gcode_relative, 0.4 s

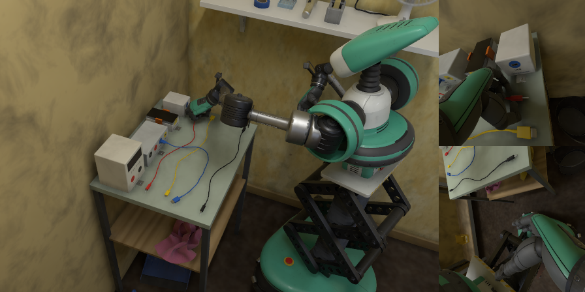R 259 -43 923, -72 64 -24, 55 32 -77, 96, tips 15 -12 123, 21 106 124, 4 106 125, -13 107 122, -28 104 102. L 660 193 806, 12 -14 -98, -67 -74 2, 11, tips 17 -29 107, 18 -66 108, 6 -43 74, -10 -40 66, -21 -39 60. Base. Camera -314 1150 1901, 48 -55 -68, -71 -70 6

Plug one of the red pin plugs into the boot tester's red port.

T2 G91 G1 X0.7 Y-2.1 Z-11.1
